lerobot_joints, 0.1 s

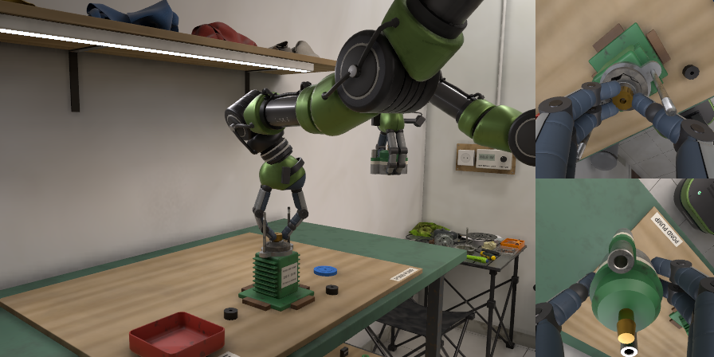R joints 13 18 102 -18 -84 -155, 593 -372 249, 0 0 -100, -75 66 0, 49, tips 0 -33 145, 12 33 146, -12 33 146. L joints -17 41 47 33 -102 68, 639 3 145, 4 5 -100, -66 -75 -7, 10, tips 0 15 144, 12 -13 146, -12 -12 146. Torso joints 760. Base. Camera 60 715 366, 64 -76 -12, -76 -65 0
{"right_j1.pos": 12.8, "right_j2.pos": 17.8, "right_j3.pos": 102.2, "right_j4.pos": -18.1, "right_j5.pos": -83.6, "right_j6.pos": -155.3, "right_grip.pos": 39, "right_thumb_x.pos": 0.0, "right_thumb_y.pos": -33.2, "right_thumb_z.pos": 145.2, "right_index_x.pos": 11.5, "right_index_y.pos": 33.2, "right_index_z.pos": 146.0, "right_middle_x.pos": -11.5, "right_middle_y.pos": 32.7, "right_middle_z.pos": 146.3, "left_j1.pos": -16.5, "left_j2.pos": 41.3, "left_j3.pos": 46.6, "left_j4.pos": 33.1, "left_j5.pos": -102.3, "left_j6.pos": 68.4, "left_grip.pos": 8, "left_thumb_x.pos": 0.0, "left_thumb_y.pos": 15.0, "left_thumb_z.pos": 144.1, "left_index_x.pos": 11.5, "left_index_y.pos": -12.6, "left_index_z.pos": 145.6, "left_middle_x.pos": -11.5, "left_middle_y.pos": -12.2, "left_middle_z.pos": 146.1, "t1.pos": 759.8, "forward.pos": 0.0, "left.pos": 0.0, "turn_left.pos": 0.0}

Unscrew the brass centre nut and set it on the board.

{"right_j1.pos": 12.8, "right_j2.pos": 17.8, "right_j3.pos": 102.3, "right_j4.pos": -18.1, "right_j5.pos": -83.6, "right_j6.pos": -155.3, "right_grip.pos": 27, "right_thumb_x.pos": 0.0, "right_thumb_y.pos": -10.5, "right_thumb_z.pos": 139.6, "right_index_x.pos": 11.5, "right_index_y.pos": 14.1, "right_index_z.pos": 141.0, "right_middle_x.pos": -11.5, "right_middle_y.pos": 14.6, "right_middle_z.pos": 142.3, "left_j1.pos": -16.9, "left_j2.pos": 42.6, "left_j3.pos": 44.4, "left_j4.pos": 31.2, "left_j5.pos": -104.8, "left_j6.pos": 62.6, "left_grip.pos": 9, "left_thumb_x.pos": 0.0, "left_thumb_y.pos": 16.0, "left_thumb_z.pos": 143.1, "left_index_x.pos": 11.5, "left_index_y.pos": -14.1, "left_index_z.pos": 145.6, "left_middle_x.pos": -11.5, "left_middle_y.pos": -13.7, "left_middle_z.pos": 146.0, "t1.pos": 760.0, "forward.pos": -0.2, "left.pos": 0.0, "turn_left.pos": 0.0}
